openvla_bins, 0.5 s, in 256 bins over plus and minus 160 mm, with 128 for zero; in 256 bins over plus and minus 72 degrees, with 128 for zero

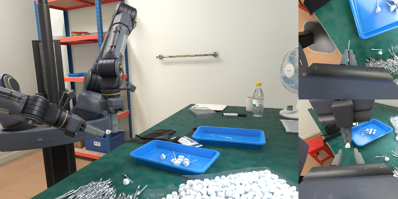R -183 116 860, 77 39 51, 50 13 -86, 36. L -131 109 889, 5 98 17, 49 12 -86, 3. Camera 1123, -4 -98 -17

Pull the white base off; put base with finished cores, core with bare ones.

145 128 138 128 128 128 84 128 128 128 128 128 128 0
